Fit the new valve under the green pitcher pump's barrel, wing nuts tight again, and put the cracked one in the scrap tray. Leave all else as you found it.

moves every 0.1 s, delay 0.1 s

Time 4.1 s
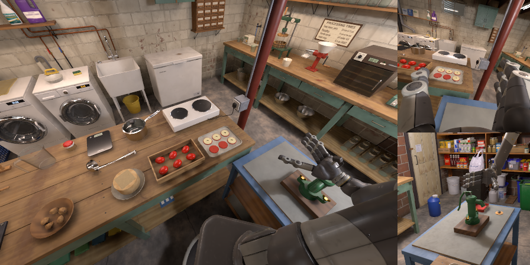C547 R621639352449507586585487552152t500408676i530590678m500590678r470590678e613550267

B507500444
B508500436
R500500499 B509499431
B509499428
B509499428
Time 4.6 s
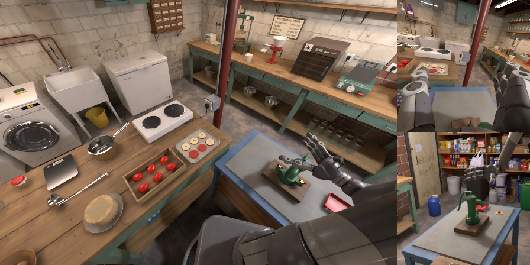C547 R621639351449507586585487552152t500408676i530590678m500590678r470590678e613550267

B508499431
B508499436
B507499444
B506500455
B504500467
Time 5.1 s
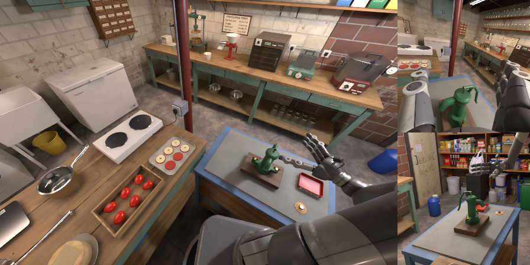C547 R621640351449507586585487552152t500408676i530590678m500590678r470590678e613550267

B502500480
R499500501
R498500501
hold
hold
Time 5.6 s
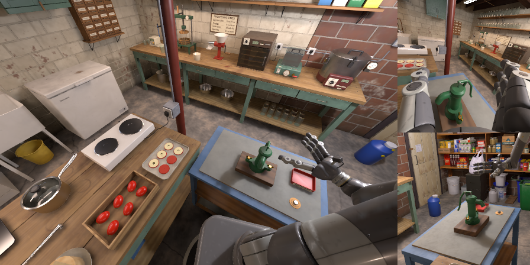C547 R621639352449507586585487552152t500408676i530590678m500590678r470590678e613550267

hold
Ri500501500r500501500
Ri500508497r500508497
Ri500517491r500517491
Ri500528483r500528483
Ri500524485r500524485
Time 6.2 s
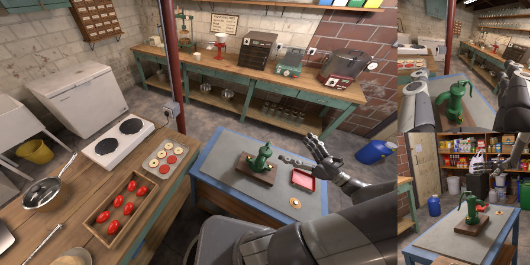C547 R621639352449507586585487552152t500408676i530606671m500590678r470606671e613550267

Ri500518487r500518487
Ri500509493r500509493
hold
hold
R500505501498499499500t500506500m500494500
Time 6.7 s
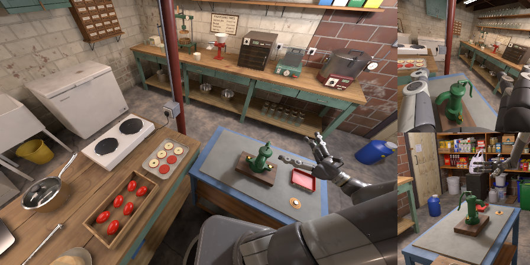C547 R621639352449507586585487552152t500407676i530624658m500590678r470624658e613550267

R499511502496498497500t500512500m500488500
R499519504493497495500t500511500m500489500
R499526505491496493500t500510499m500490499
R498532507488495490500t500508499m500490499
R498537508486494488500t500507500m500489500
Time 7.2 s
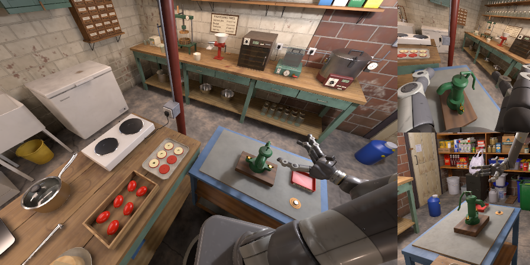C547 R620652354445525580579486559128t500422676i530623658m500574678r470623658e612551273

R498540508486493487500t500506500m500488500
R497543508486493486500t500507500m500487500
R497544509486493484500t500507500m500488500
R497543509486494484500t500508500m500488500
R497542508487494484500t500508499m500488500
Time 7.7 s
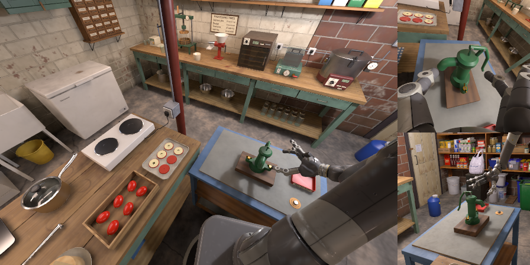C547 R619674358445555563567484572104t500430676i530623658m500557678r470623658e610554285

R497540508489494484500t500509499m500490500
R497536507491495485500t500509500m500495500
R497531506492496487500t500510500m500497500
R498524504494497491500t500510500
R498517503496498494500t500510500
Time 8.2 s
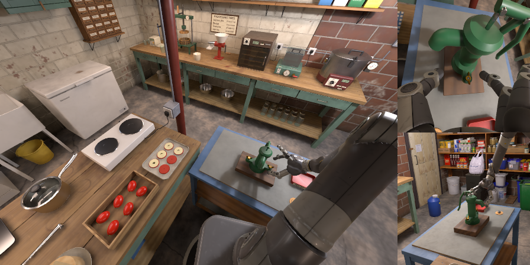C547 R618696361457578545555483582080t500444676i530623658m500547678r470623658e604559300

R499510501498499496500t500501500m500495500
R499505500t500509499i500499501m500481497r500499501
Rt500501500i500501499m500499500r500501499
Rt500512499i500499501m500490498r500499501
Rt500501500i500502498m500510501r500502498
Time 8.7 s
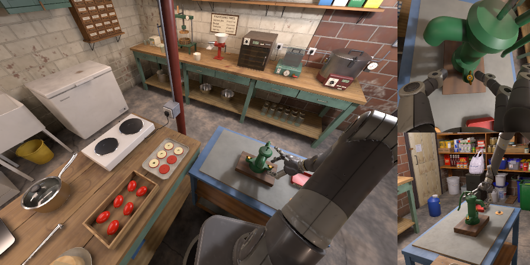C547 R618699362459580543554483583063t500452676i530623659m500538677r470623659e603559302

hold
R500500500
Ri500503497r500503497
R499501500
R490505499499500499500
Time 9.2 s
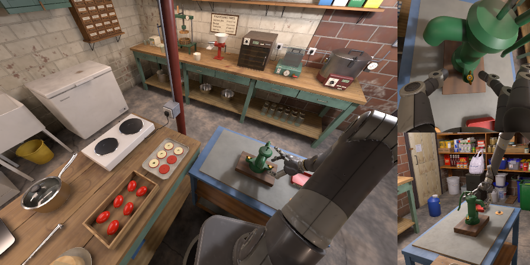C547 R618699362459580543554483583069t500452675i530622659m500545678r470622659e603560302

R481509497
R481510491
R486509484
R497511480e506503497
R506514481
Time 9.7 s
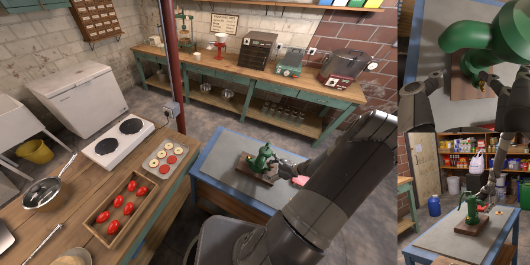C547 R610705356460581543553483583070t500452675i530622659m500545678r470622659e604559301

R514514486
R520510492
R523505500
R521502508
R515500516
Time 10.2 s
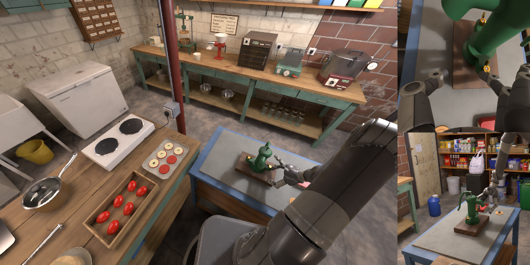C547 R620709353460581543553483583068t500452675i530622659m500543678r470622659e609565301

R508500520
R498500520m500504501
R489500517m500506501
R481500511
R476500503m500504501
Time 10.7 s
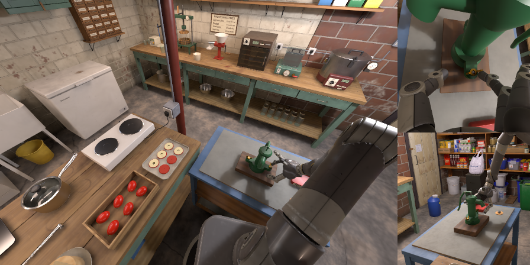C547 R619709362460581542554483583071t500452675i530622659m500546678r470622659e607567305

R476499495
R479499487
R488500481m500497499
R498500479m500495499
R508499481m500494499
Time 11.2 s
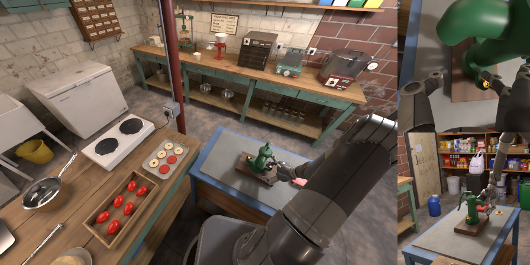C547 R611709355460581543554483583076t500452675i530622659m500552678r470622659e606563302

R516500485m500492499
R522500493m500492499
R525501501m500493500
R523500511
R516500517m500501501e499510511
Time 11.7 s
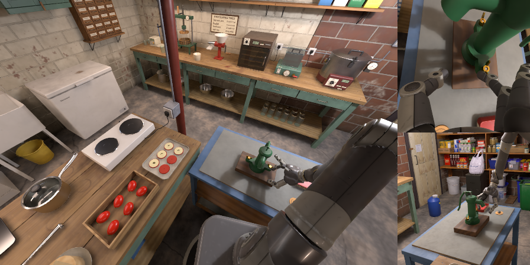C547 R621709354460581543553483583064t500452675i530622659m500539677r470622659e609565301

R505500520m500504501
R495500521m500506501
R486500516m500508501
R479500510m500510501
R476500501
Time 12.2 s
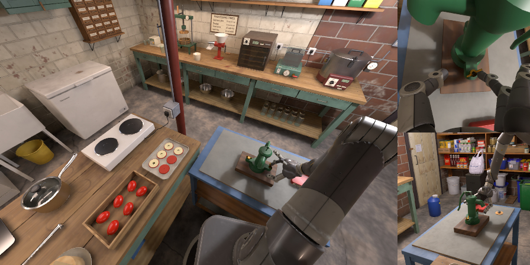C547 R619709362460581542554483583069t500452676i530622659m500544678r470622659e607567305

R476500492m500503500
R481500485
R490500480m500497500
R501499479m500495500
R511499482m500493500
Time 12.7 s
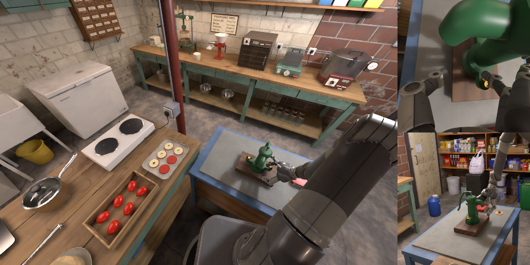C547 R611709355460581543553483583077t500452675i530622659m500552678r470622659e606562301

R518500488m500492499
R524501494m500491499
R525501503m500493499
R522500513m500498500
R512500519m500502501
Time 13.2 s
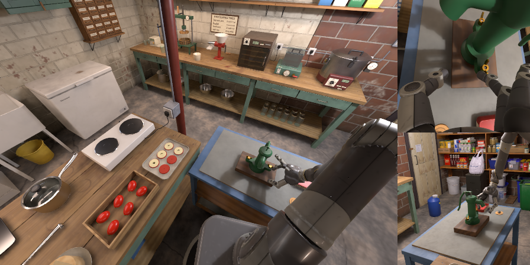C547 R622709354460581543553483583064t500452675i530622659m500539677r470622659e609565301

R502500521500500500500m500504501
R492500519m500506501
R484500515m500508501
R477500508m500509501
R475500499m500506501
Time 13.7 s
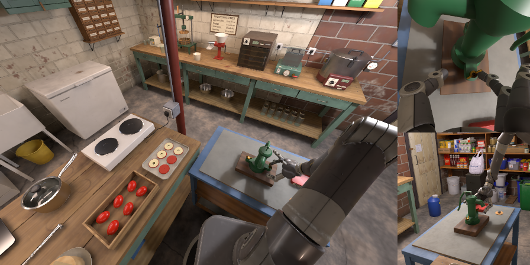C547 R617709362460581543553483583071t500452676i530622659m500546678r470622659e606566304

R478500489e493491498
R484500482
R493499480m500496500
R504499480m500494499
R514500483m500493499
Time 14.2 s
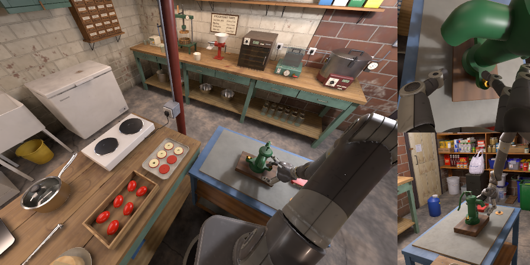C547 R611708354460581543553482583077t500452675i530622659m500552679r470622659e606562301

R520500489m500492499
R524501497m500492499
R525501506m500495500
R519500515
R510500520m500502501
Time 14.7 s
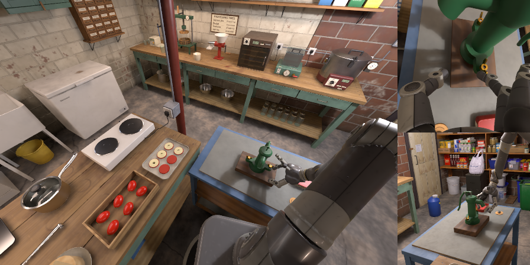C547 R621708354460581543553483583065t500452675i530622659m500540677r470622659e609564300

R498501521m500505501
R490500519m500507501
R482500512m500509501
R476500505m500508501
R476499496
